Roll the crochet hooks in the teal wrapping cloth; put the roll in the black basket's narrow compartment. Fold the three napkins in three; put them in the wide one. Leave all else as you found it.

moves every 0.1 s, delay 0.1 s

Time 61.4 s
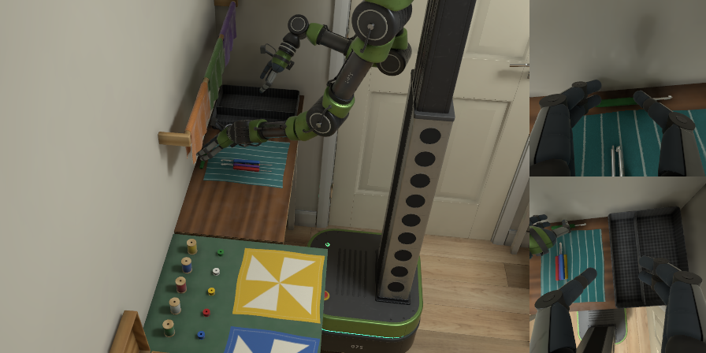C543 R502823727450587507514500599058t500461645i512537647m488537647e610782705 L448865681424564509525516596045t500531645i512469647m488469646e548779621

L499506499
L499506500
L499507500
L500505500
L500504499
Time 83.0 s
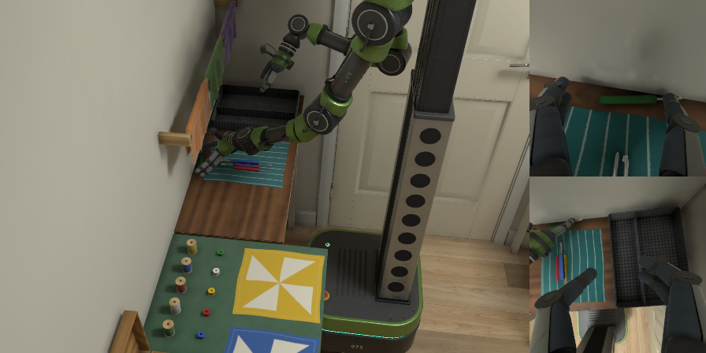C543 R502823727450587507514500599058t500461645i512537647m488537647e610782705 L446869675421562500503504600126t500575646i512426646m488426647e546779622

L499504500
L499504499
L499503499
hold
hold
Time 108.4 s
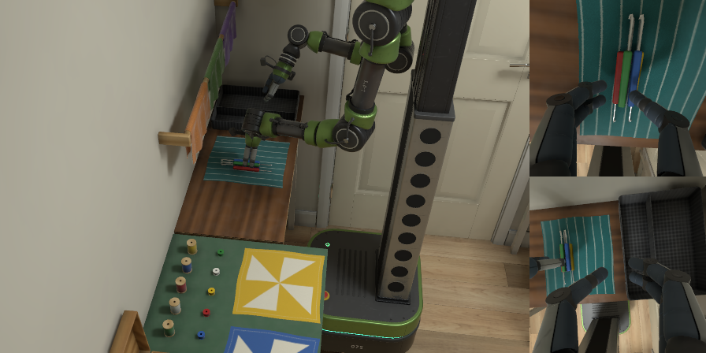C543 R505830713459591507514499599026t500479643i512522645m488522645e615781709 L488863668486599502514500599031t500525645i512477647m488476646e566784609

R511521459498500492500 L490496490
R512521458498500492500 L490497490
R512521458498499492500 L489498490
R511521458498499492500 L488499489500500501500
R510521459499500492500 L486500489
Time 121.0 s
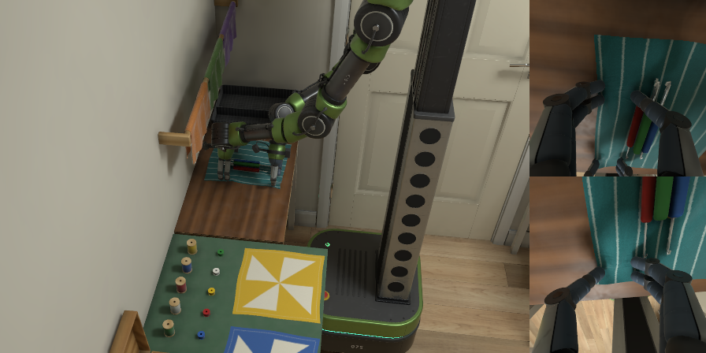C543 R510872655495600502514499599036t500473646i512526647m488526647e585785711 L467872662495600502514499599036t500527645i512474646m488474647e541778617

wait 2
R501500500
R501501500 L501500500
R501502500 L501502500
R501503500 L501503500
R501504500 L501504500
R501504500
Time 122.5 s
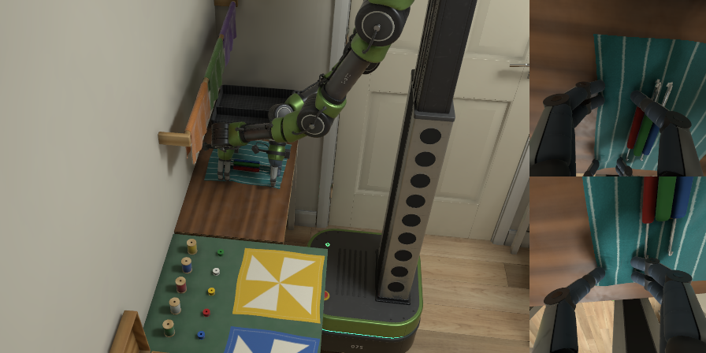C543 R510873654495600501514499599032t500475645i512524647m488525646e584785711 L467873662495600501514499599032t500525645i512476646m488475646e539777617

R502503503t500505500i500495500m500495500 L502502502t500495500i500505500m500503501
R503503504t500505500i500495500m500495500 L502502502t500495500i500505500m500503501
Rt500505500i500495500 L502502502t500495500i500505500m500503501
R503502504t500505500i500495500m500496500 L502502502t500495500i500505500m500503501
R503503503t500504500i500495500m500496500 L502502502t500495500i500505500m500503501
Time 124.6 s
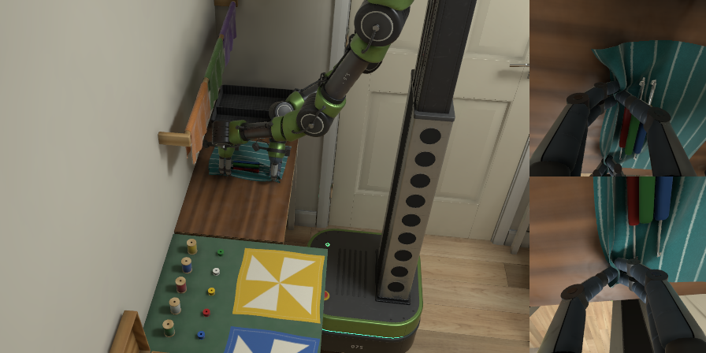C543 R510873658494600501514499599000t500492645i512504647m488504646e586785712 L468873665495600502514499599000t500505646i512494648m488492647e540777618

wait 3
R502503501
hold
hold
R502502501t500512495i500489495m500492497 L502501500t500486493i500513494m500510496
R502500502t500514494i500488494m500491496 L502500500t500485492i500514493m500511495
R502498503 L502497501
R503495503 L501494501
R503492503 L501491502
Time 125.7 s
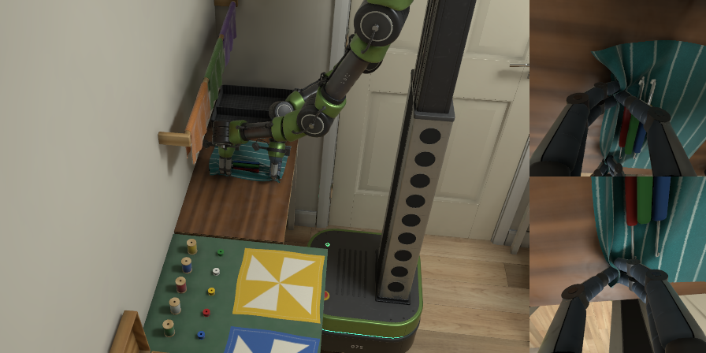C543 R510872658495600502514499599000t500492645i512504647m488504646e587785712 L468872665495600502514499599000t500505646i512495648m488493647e540778618

R503490504499500500500 L502490503499500501500
R502490505498500500500 L502490504498500501500
R502492505497500501500 L502491506497500501500
R502493506496500501500 L501493507496500502500
R502494508496500501500 L501494507496500502500
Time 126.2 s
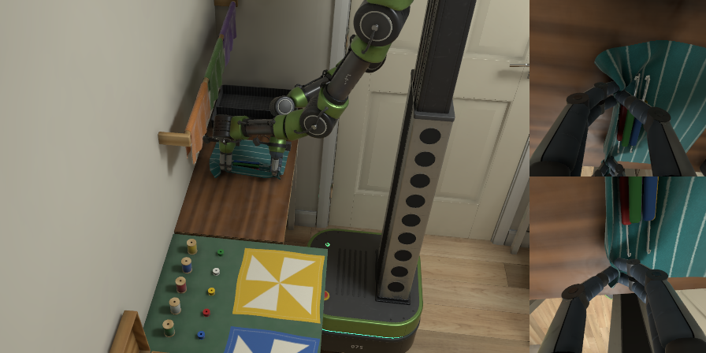C543 R511869660494600499514502599000t500492645i512504647m488504646e590785714 L468869667494600499514502599000t500505646i512495648m488493647e542778618

R502495509495500501500 L501495507495500503500
R502495508495500502500 L502495507495500503500
R502497509495500502500 L502496508495500503500
R502497509495500502500 L502497508495500502500
R502498509495500502500 L502497509495500502500
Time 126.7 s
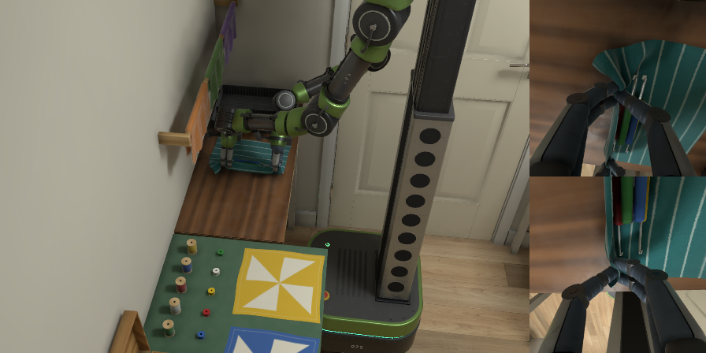C543 R511867664492599492514509599000t500492645i512504647m488504646e594785716 L469867670490599492514509599000t500505646i512495648m488493647e544778620

R502499509495500502500 L502498510495500502500
R503500509496500501500 L502499510495500502500
R502500508496500501500 L502499508
R502499506497500501500 L502499506497500501500
R502499505498500501500 L502499504498500501500
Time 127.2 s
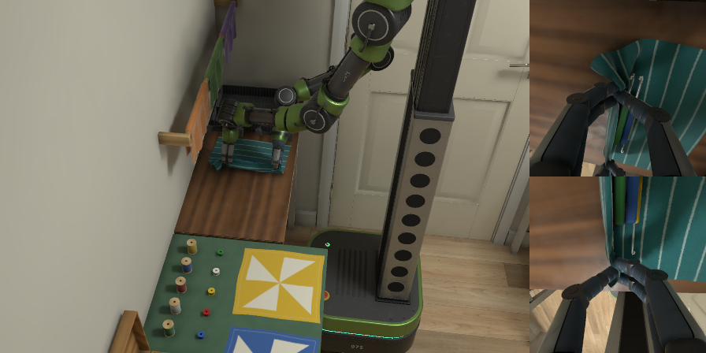C543 R511867667490598485513516598000t500492645i512504647m488504646e597785716 L469867673488598486513516598000t500505646i512495648m488493647e543778623

hold
hold
R501500500
hold
hold
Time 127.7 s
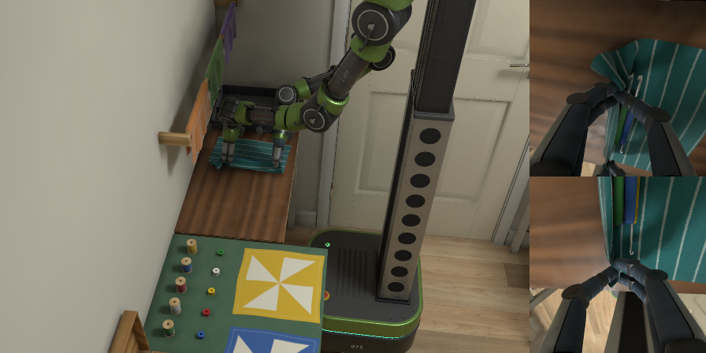C543 R512867668490598484513517598000t500492645i512504647m488504646e597785716 L469867674487598485513517598000t500505646i512495648m488493647e543778623

hold
hold
hold
hold
R501499500498500500500 L500500501498500500500
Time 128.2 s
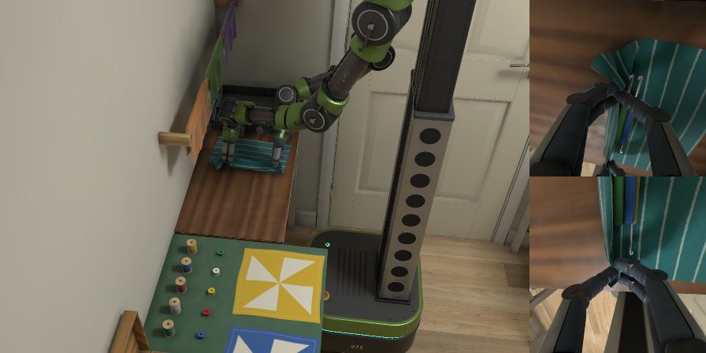C543 R512867668490598485513517598000t500492645i512504647m488504646e597785716 L469867674487598485513517598000t500505646i512495648m488493647e543778623

R501499501497500501500 L500500502497500500500
R502500503495500501500 L501499503495501501500
R502500504493500501500 L501499504493501502500
R502500505492500501500 L502499505491501502500
R502500506490501502500 L501499506490501502500
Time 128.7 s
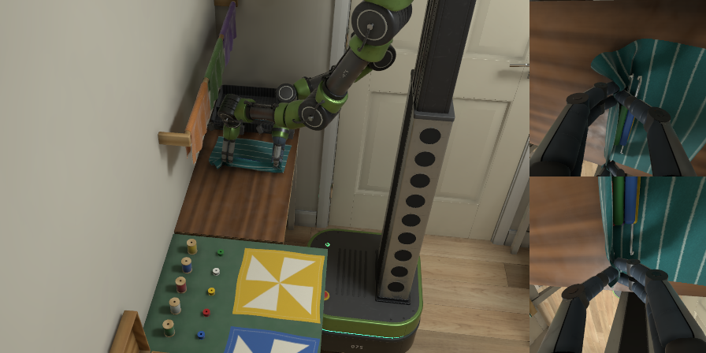C543 R512867669489597477513524596000t500492645i512504647m488504646e599784716 L469867675486596478514524596000t500505646i512495648m488493647e542777626

R502500506490501502500 L501499507489501502500
R502500506489501503500 L501499507489502502500
R501499506489500503500 L502499507489502502500
R502500506489500502500 L502499507489502502500
R502500506489500502500 L502499506489501502500
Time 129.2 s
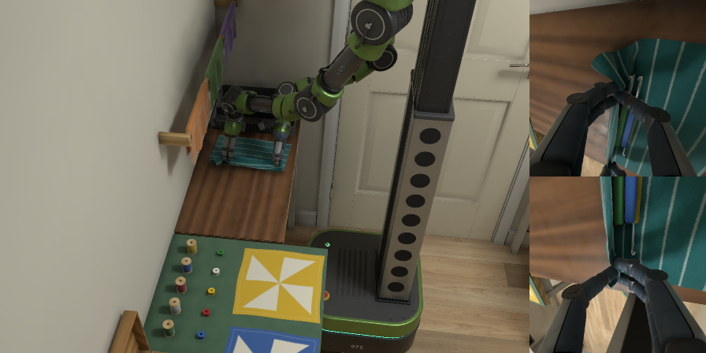C543 R512867671485592463513539591000t500492645i512504647m488504646e600784715 L470867677483591463515539591000t500505646i512495648m488493647e539773633

R502500506490500502500 L501499507489501502500
R501499506490500502500 L501499506490501502500
R501499505491500502500 L501499506491501502500
R501499503493500502500 L501499504493501502500
R502500502495500501500
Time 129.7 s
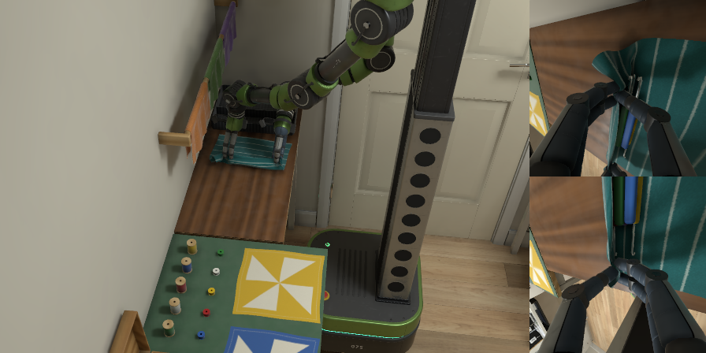C543 R512867673483585451512551585000t500493645i512504647m488504646e599784714 L470866680480585451515552584000t500505646i512495648m488493647e534768641

L501498501
L501498500499500500500
hold
hold
hold
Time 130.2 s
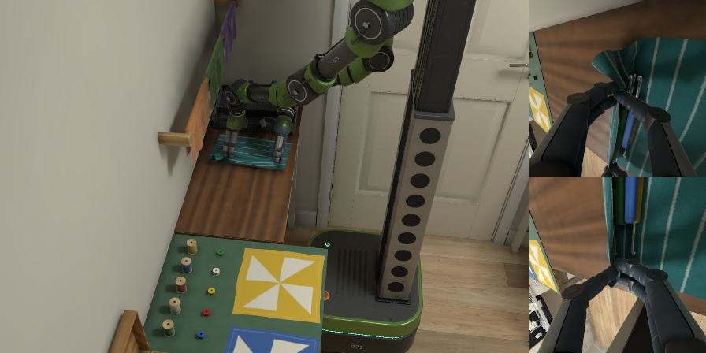C543 R512867673483584449512553584000t500493645i512504647m488504646e598784714 L470866680479584449515554583000t500505646i512495648m488493647e534767642

R501500501
R502502501 L501500500
R503504503 L501499501
R504505504 L501499501500500501500
R503504504501501500500 L501499501
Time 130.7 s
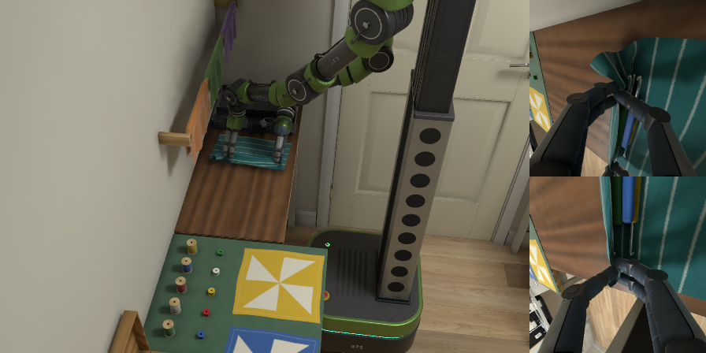C543 R513868674482584449511553584000t500493645i512504647m488504646e598784714 L470866680479584449515554583000t500505646i512495648m488493647e534767643

R503503503
R503502501
R502501500
hold
hold
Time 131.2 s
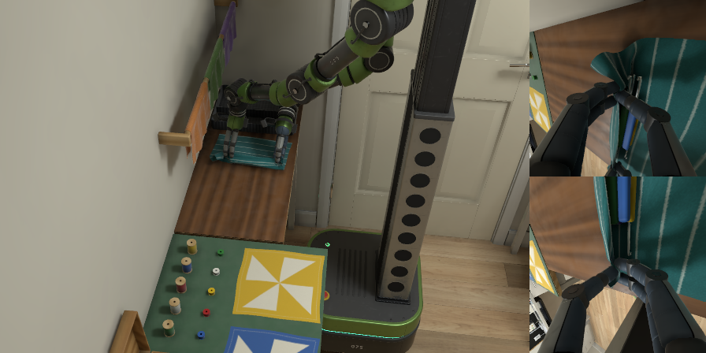C543 R513869675482585450512553584000t500493645i512504647m488504646e598784713 L470866681479584449515554583000t500505646i512495648m488493647e534767643

hold
L500499500502501500500t500490495i500509496m500507497
L501498499504501500500t500509500i500490500m500490501
L501498499506501499500t500527501i500476500m500471501
L501498498509500499500t500533501i500469500m500466500
L501498497511500498500t500531499i500474499m500473499
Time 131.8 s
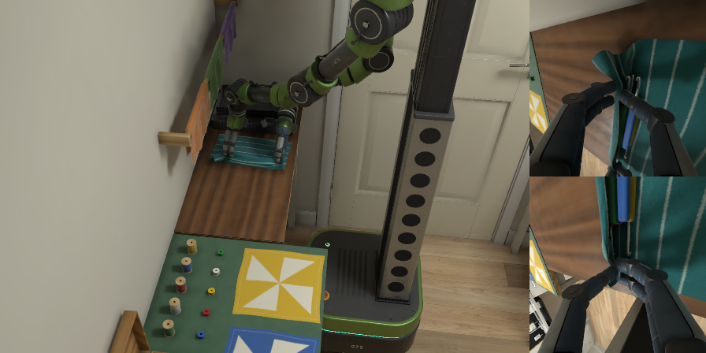C543 R514869675482585450512553584000t500493645i512504647m488504646e598784713 L470866681479586453516550585025t500521647i512481648m488477648e536769639

L501498497512500498500i500481499m500486499
L501497497513501498500t500511499
L501497497513501498500t500503500
L501497497513501498500
L501497497513500498500t500499500
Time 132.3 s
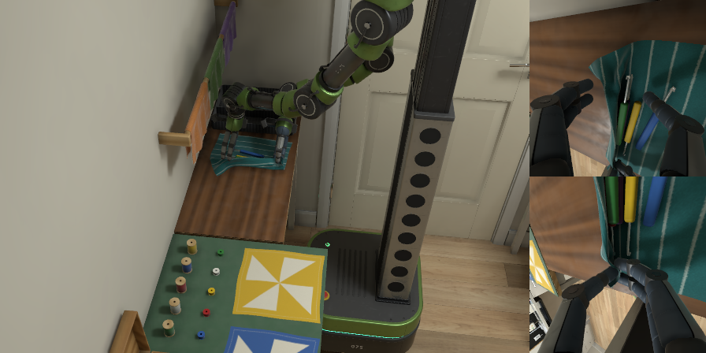C543 R513869675482585450512553584000t500493645i512504647m488504646e598784713 L470865680481593469518534592071t500545646i512457647m488457647e540775631

L502498498514500498500
L501497498514500499500
L501498498513501499500
L501498498511501499500
L501499498508501499500
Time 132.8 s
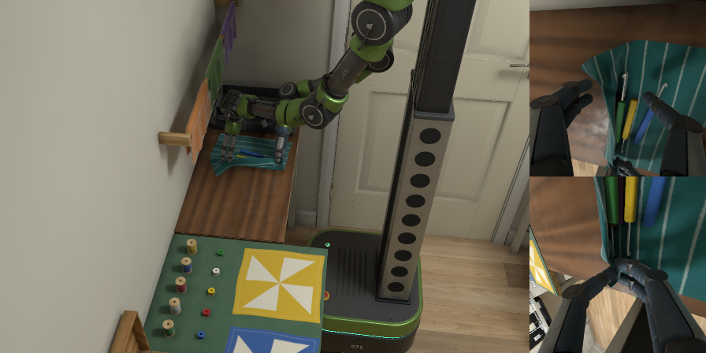C543 R513869675482585450512553584000t500493645i512504647m488504646e598784713 L470865680484598487519516597070t500544646i512457647m488457647e544778625

L501499498506500499500
L501499499
hold
L501499500501500500500
hold
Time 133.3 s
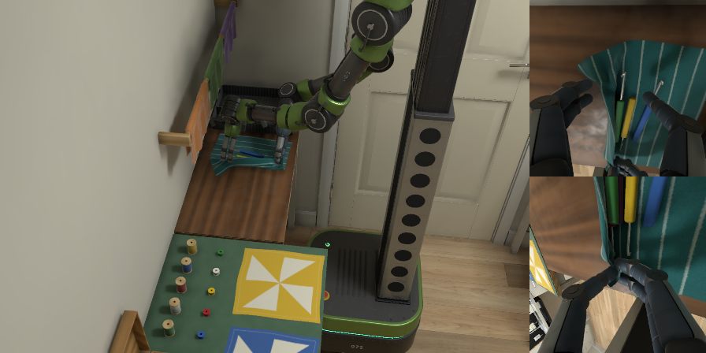C543 R513869675482585450512553584000t500493645i512504647m488504646e598784713 L470865680485599494519509598070t500544646i512457647m488457647e544778623

hold
L500499499
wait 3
R501499499501500501500 L502499501t500496500i500504500m500504500
R501499499502500502500 L504499503500501499500t500488500i500512500m500512500
R501499498504501503500 L506499505501502498500t500488500
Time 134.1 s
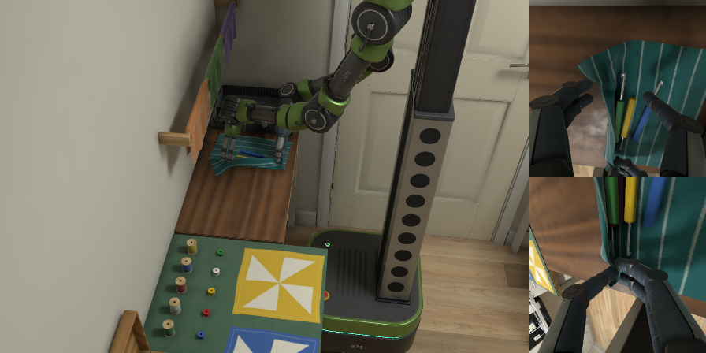C543 R513869675482585450512552584000t500493645i512504647m488504646e599784713 L470864680485599494519509598066t500542646i512459647m488459647e544778623

R501498497505501503500 L508498507501502497500t500488500i500512500m500512500
R501497496506502504500 L509498509501503497500t500488500i500513500m500513500
R501497496507502505500 L510498510501503497500t500497499i500503499m500503499
R501497496508502505500 L511498511501504496500t500493498i500506498m500506498
R501497496508503505500 L511498511501504496500t500499500i500502500m500502500
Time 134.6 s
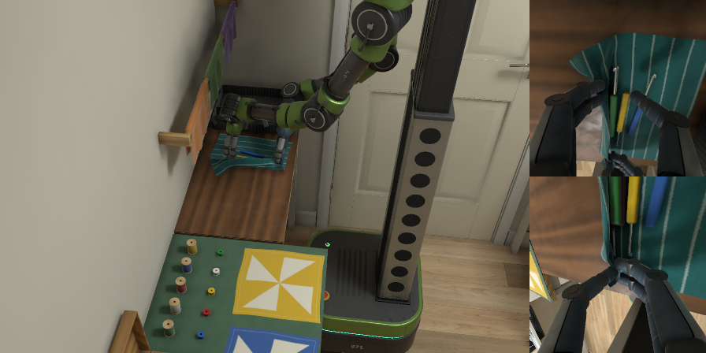C543 R513868674477587457511546588000t500493645i512504647m488504646e604784714 L474864684489599496523507597036t500527645i512474647m488474647e544778625

R501498496508503505500 L512499510501504497500t500494499i500506499m500505499
R501497495508503506500 L512500509501504497500t500491498i500508499m500508499
R500497495508502506500 L513501509502505497500t500500501i500501500m500501500
R501497495508502506500 L513502509502505497500t500497500i500503500m500503500
R501497496508502506500 L514502508502505498500t500503502i500498501m500498501
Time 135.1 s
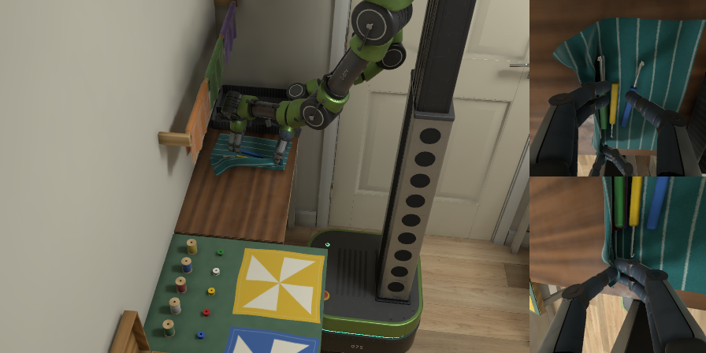C543 R513868673469590469512536592000t500493645i512504647m488504646e609783717 L478864688493600498529504595023t500520644i512481646m488480646e543777626

R501497496508503505500 L514503507501505498500
R501497496508503505500 L514505506501505498500
R501497495508502505500 L513506505501504498500t500501500
R500498495507502506500 L511506504501503499500
R500498496506502505500 L508506503501502499500
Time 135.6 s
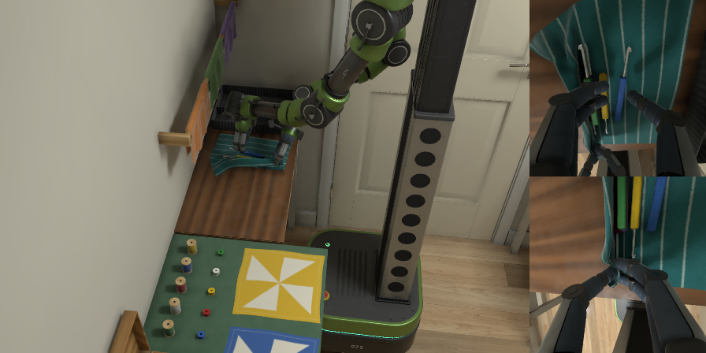C543 R513867672461590480513526596000t500493645i512504647m488504646e611782720 L484866691496600500536502593026t500522646i512480646m488479646e544777627

R501498497505501504500 L506506501
R501498498504501503500 L504505500
hold
hold
hold
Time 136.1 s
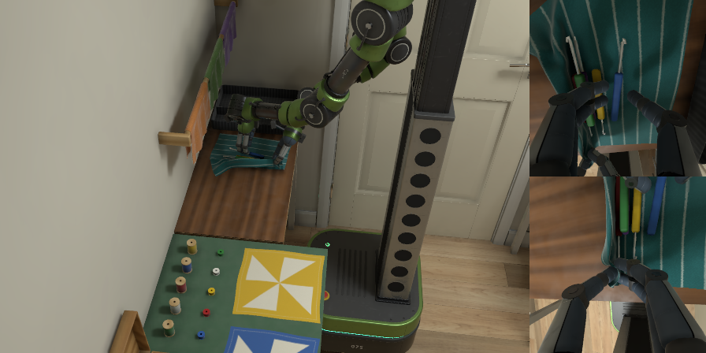C543 R513866671457589487513521597000t500493645i512504647m488504646e612782722 L485868691497600500537501593026t500522645i512480646m488479646e544777628

hold
hold
hold
R501500499 L501500499
R501500498
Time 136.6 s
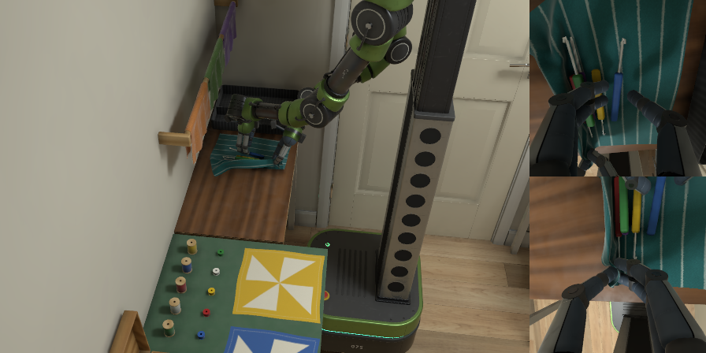C543 R513866671457589487513521597000t500493645i512504647m488504646e612782722 L485868691497600500537501593026t500522645i512480646m488479646e544777628

hold
hold
hold
hold
hold
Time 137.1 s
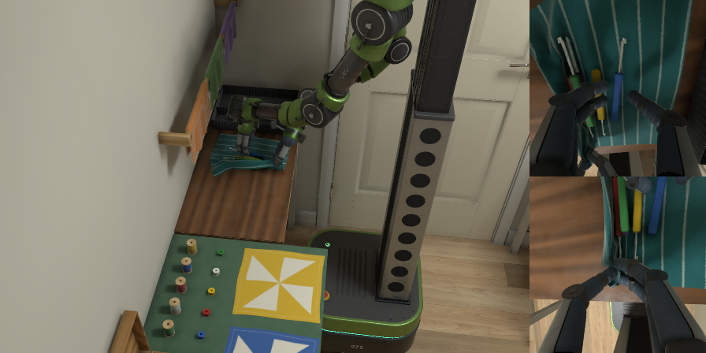C543 R513866671457589487513521597000t500493645i512504647m488504646e612782722 L485869691497600500537501593026t500522645i512480646m488479646e544777627

hold
hold
hold
hold
hold
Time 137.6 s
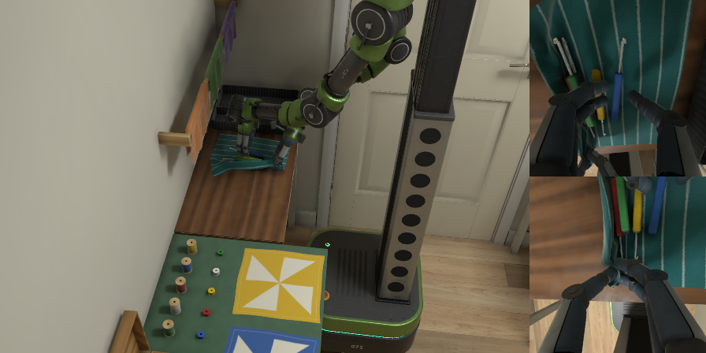C543 R513866671457589487513521597000t500493645i512504647m488504646e612782722 L485869691497600500537501593026t500522645i512480646m488479646e544777627

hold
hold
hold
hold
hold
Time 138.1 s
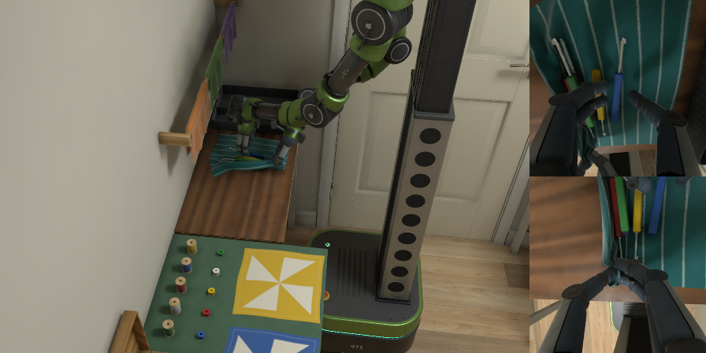C543 R513866671457589487513521597000t500493645i512504647m488504646e612782722 L485869691497600500537501593026t500522645i512480646m488479646e544777627

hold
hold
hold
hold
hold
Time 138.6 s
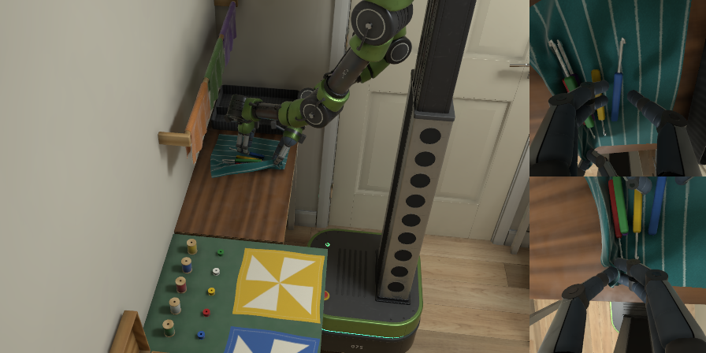C543 R513866671457589487513521597000t500493645i512504647m488504646e612782722 L485869691497600500537501593026t500522645i512480646m488479646e544777627

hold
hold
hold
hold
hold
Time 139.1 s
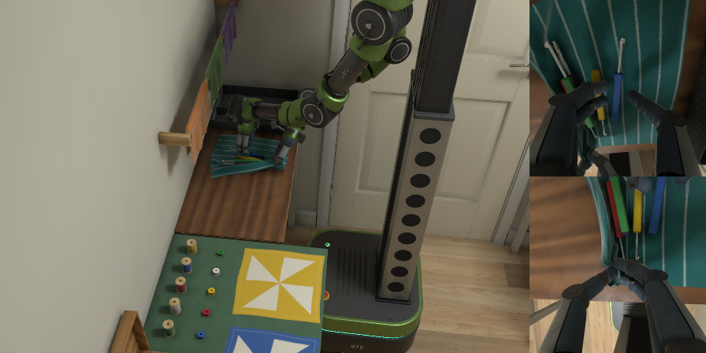C543 R513866671457589487513521597000t500493645i512504647m488504646e612782722 L485869691497600500537501593026t500522645i512480646m488479646e544777627

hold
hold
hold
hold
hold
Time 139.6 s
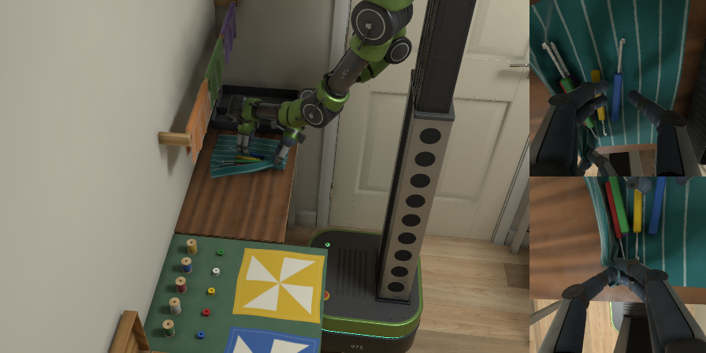C543 R513866671457589487513521597000t500493645i512504647m488504646e612782722 L485869691497600500537501593026t500522645i512480646m488479646e544777627

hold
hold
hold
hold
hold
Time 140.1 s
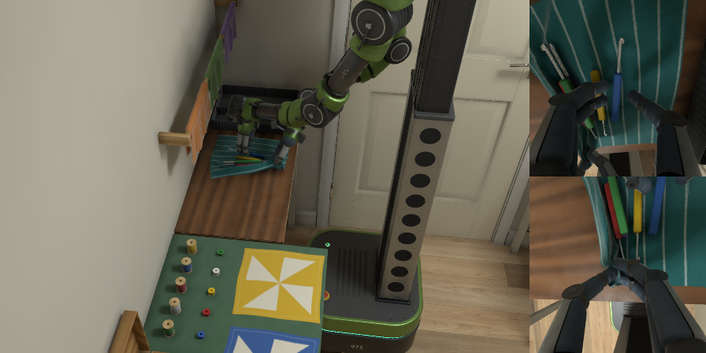C543 R513866671457589487513521597000t500493645i512504647m488504646e612782722 L485869691497600500537501593026t500522645i512480646m488479646e544777627

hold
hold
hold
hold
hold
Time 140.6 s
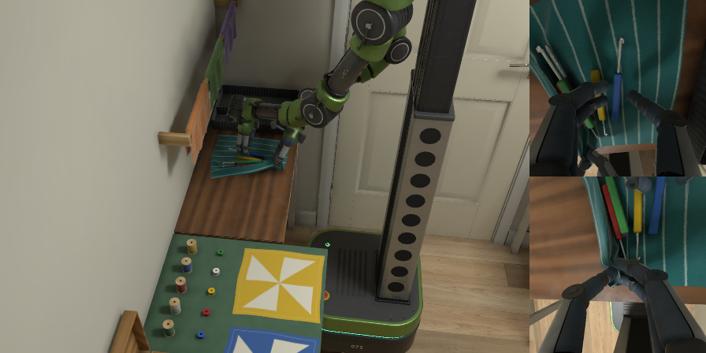C543 R513866671457589487513521597000t500493645i512504647m488504646e612782722 L485869691497600500537501593026t500522645i512480646m488479646e544777627

L501500501
L502501502
L503502504
L503503504
L502504503
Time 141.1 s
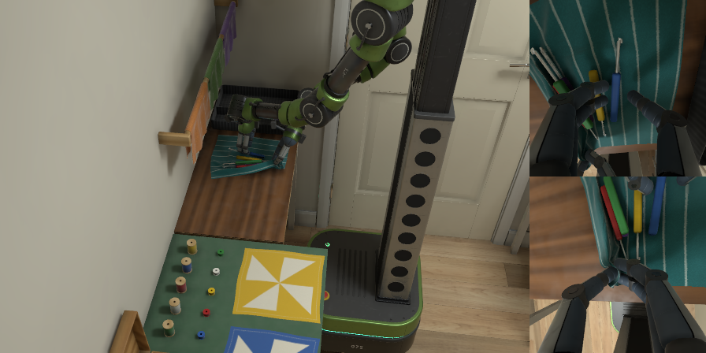C543 R513866670457589487513521597000t500493645i512504647m488504646e612782722 L486869692497600500537501593026t500522645i512480646m488479646e543777628

L501504501
L501505500
L500504499
L500503499
L501502499
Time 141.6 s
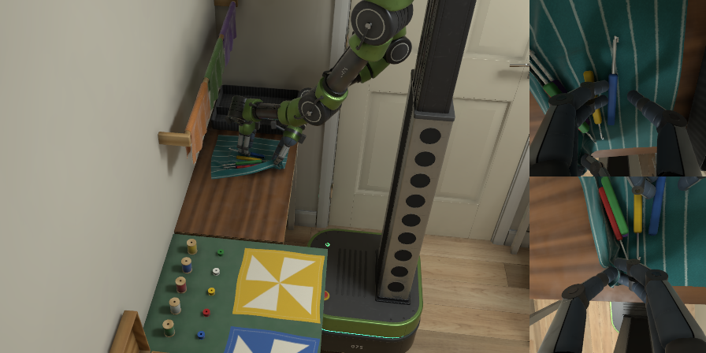C543 R513866671457589487513521597000t500493645i512504647m488504646e612782722 L486871693497600500537501593026t500522645i512480646m488479646e542776629

L501502500
hold
hold
L501500499
hold
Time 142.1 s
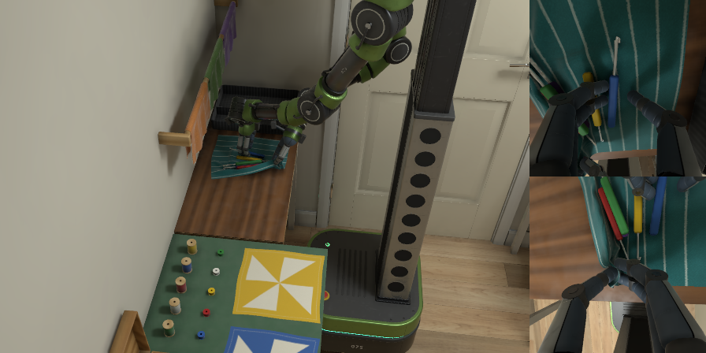C543 R513866671457589487513521597000t500493645i512504647m488504646e612782722 L486872693497600500537501593026t500522645i512479646m488479646e542776630

hold
hold
hold
hold
Lt500495500i500505500m500505500
L500499498
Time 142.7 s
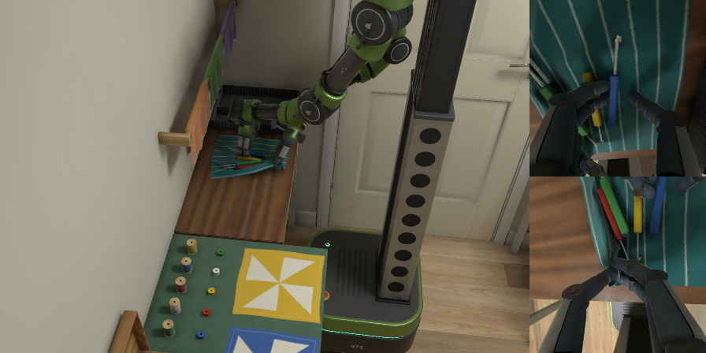C543 R513866671457589487513521597000t500493645i512504647m488504646e612782722 L486872693497600500537501593026t500522645i512479646m488479646e542776630

L500499497t500495500i500505500
L500499496t500495500i500505500m500505500
Lt500495500i500505500m500505500
Lt500495500i500505500m500505500
Lt500499500i500505500m500505500
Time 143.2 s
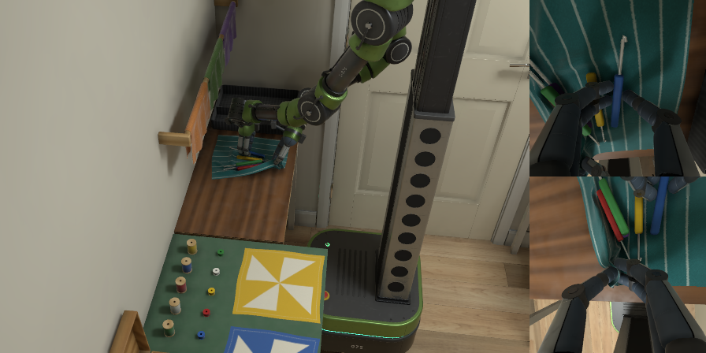C543 R513866671457589487513521597000t500493645i512504647m488504646e612782722 L486872692497600500537501593011t500514646i512487647m488486647e542776629

Lt500497499i500502499m500502499
Lt500493497i500504498m500504498
Lt500489495i500506497m500506497
Li500507497
Li500508497m500507497
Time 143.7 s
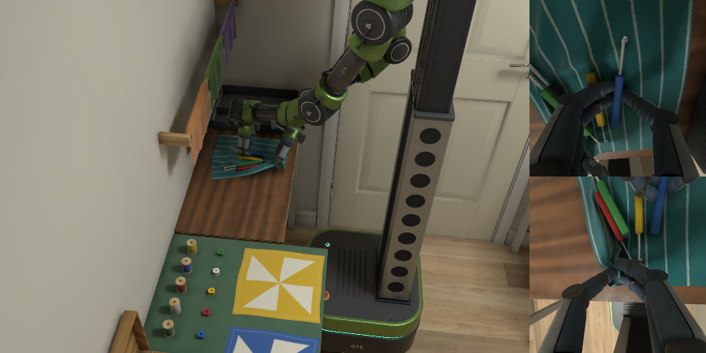C543 R513866671457589487513521597000t500493645i512504647m488504646e612782722 L486872692497600500537501593008t500513645i512488647m488488647e542776629

Lm500508497
hold
hold
hold
hold
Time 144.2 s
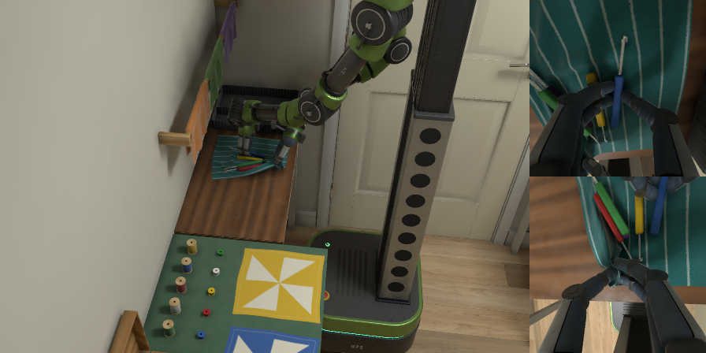C543 R513866671457589487513521597000t500493645i512504647m488504646e612782722 L486872692497600500537501593008t500512645i512488647m488488646e542776629

hold
hold
hold
hold
hold
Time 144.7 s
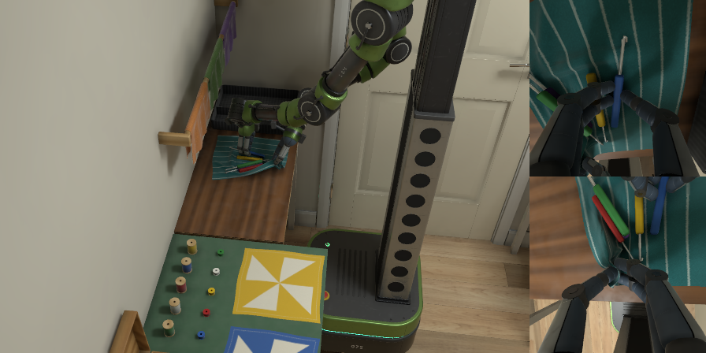C543 R513866671457589487513521597000t500493645i512504647m488504646e612782722 L486872692497600500537501593008t500512645i512488647m488488646e542776629

hold
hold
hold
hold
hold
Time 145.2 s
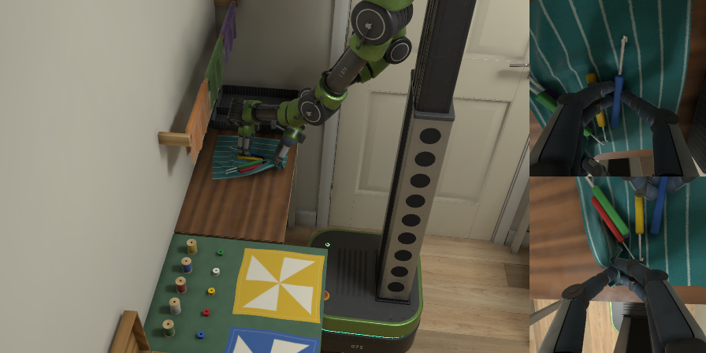C543 R513866671457589487513521597000t500493645i512504647m488504646e612782722 L486872692497600500537501593008t500512645i512488647m488488646e542776629

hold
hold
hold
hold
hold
